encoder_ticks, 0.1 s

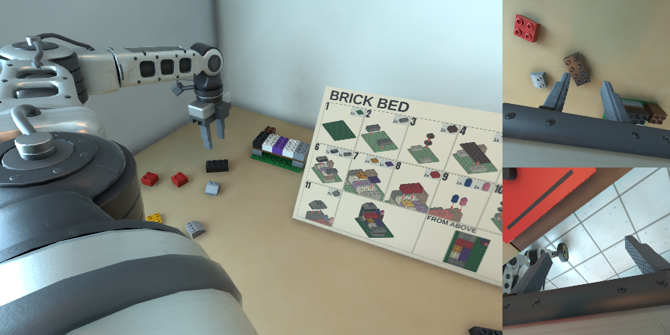R joints 91 1 82 87 89 98 92, 378 -530 184, 0 0 -100, 0 -100 0, 110. L joints 81 93 -89 84 91 -81 105, 336 587 91, 0 1 -100, 91 41 1, 46. Torso joints 347. Base. Head 54 40. Camera 89 69 469, 44 62 -65, 81 -58 0
3086,2057,2977,3036,3063,3168,3097,110,2965,3102,1037,2999,3084,1121,3243,46,347,0,0,2048,2668,2508

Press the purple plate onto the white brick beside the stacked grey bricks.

3087,2057,2976,3035,3062,3169,3097,110,2993,3231,996,3091,3089,1129,3177,46,346,0,0,2048,2668,2508
